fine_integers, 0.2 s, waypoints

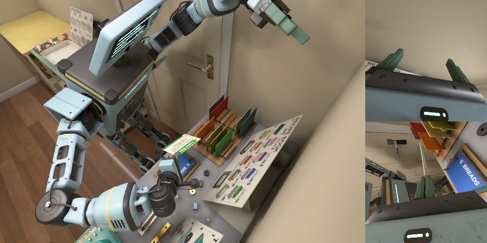R 472 -200 182, -27 87 -41, 33 -32 -89, 1. L 734 3 587, 77 -54 -34, -32 -78 54, 110. Base. Camera 711 -472 811, -36 53 -77, 89 44 -12
47228,-20007,18174,-19302,-5154,508,142,73409,330,58688,21383,-93,12337,11000,0,0,0

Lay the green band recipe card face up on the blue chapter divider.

46487,-23240,14985,-18837,-3821,1965,2,73412,319,58686,21385,-88,12333,11000,-7,6,0
